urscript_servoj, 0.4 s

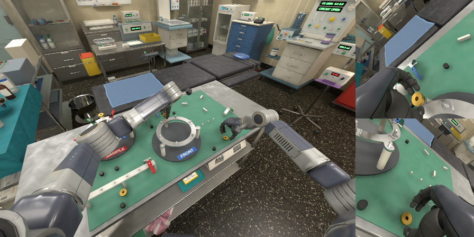R joints 51 65 -79 75 71 -57 -13, 600 -236 46, 0 0 -100, 85 53 0, 40, tips 15 19 125, 24 74 125, 6 74 125, -10 40 66, -22 39 60. L joints 8 74 -67 56 27 -88 73, 673 106 112, 0 2 -100, -85 -53 -1, 30, tips 14 -24 124, 23 -70 125, 6 -68 125, -10 -42 56, -22 -42 51. Torso joints 588. Base. Camera 118 4 605, 73 4 -68, 6 -100 0
servoj([0.8869, 1.1412, -1.3871, 1.3085, 1.2465, -0.9889, -0.2331]) # right
rq_move(150) # right
set_thumb([0.015, 0.019, 0.125]) # right
set_index([0.024, 0.074, 0.125]) # right
set_middle([0.006, 0.074, 0.125]) # right
set_ring([-0.010, 0.040, 0.066]) # right
set_little([-0.022, 0.039, 0.060]) # right
servoj([0.1388, 1.2843, -1.1762, 0.9776, 0.4700, -1.5423, 1.2657]) # left
rq_move(175) # left
set_thumb([0.014, -0.024, 0.124]) # left
set_index([0.023, -0.070, 0.125]) # left
set_middle([0.006, -0.068, 0.125]) # left
set_ring([-0.010, -0.042, 0.056]) # left
set_little([-0.022, -0.042, 0.051]) # left
set_torso([0.588])
set_base([0.000, 0.000, 0.0000])

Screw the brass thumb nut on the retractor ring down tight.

servoj([0.8874, 1.1413, -1.3872, 1.3093, 1.2463, -0.9890, -0.2328]) # right
set_index([0.024, 0.073, 0.125]) # right
set_little([-0.021, 0.039, 0.059]) # right
servoj([0.1391, 1.2842, -1.1762, 0.9789, 0.4699, -1.5428, 1.2658]) # left
rq_move(153) # left
set_thumb([0.015, -0.020, 0.124]) # left
set_index([0.023, -0.073, 0.125]) # left
set_middle([0.006, -0.074, 0.125]) # left
set_ring([-0.010, -0.040, 0.062]) # left
set_little([-0.021, -0.039, 0.058]) # left
